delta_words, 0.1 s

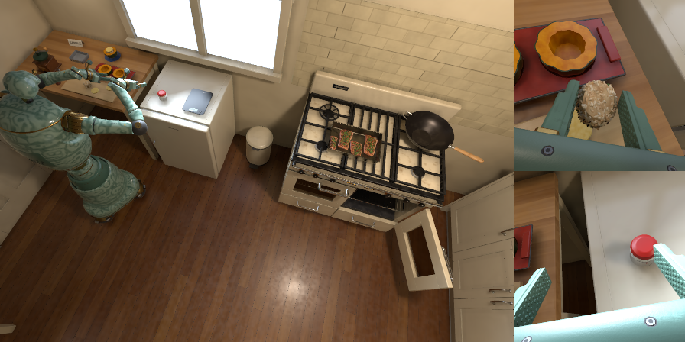R -743 1398 1330, 20 65 73, 97 -1 -26, 110. L -1005 1491 1461, 53 66 53, 71 1 -71, 42. Base. Camera 2474, 4 90 44, 100 -4 0

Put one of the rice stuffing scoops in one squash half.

R right 0 tipaway 0 L right 10 down 1 away 47 ccw 2 close 1 B500500500
